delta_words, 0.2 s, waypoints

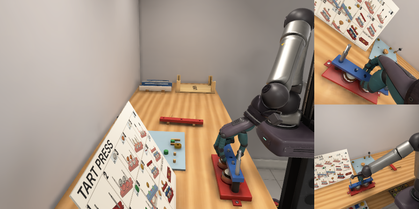R 238 410 675, -1 100 -2, -99 0 10, 27, tips 14 24 124, 24 66 126, 6 66 125, -10 43 56, -22 42 51. Base. Camera 488, 0 32 95, 100 0 0

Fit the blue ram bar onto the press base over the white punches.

R right 1 tipaway 0 close 13t500500500i500501500m500501500r499499500l501500500 B500500500
